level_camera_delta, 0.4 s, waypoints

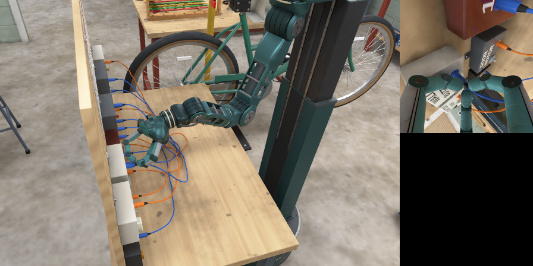R -156 726 669, -45 59 -66, 86 48 -16, 11, tips 0 -15 135, 11 7 135, -12 7 135. Base. Camera 938, 3 66 75, 100 -5 0

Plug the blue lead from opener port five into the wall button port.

R501500500500500500520t500491501i509506501m491506501
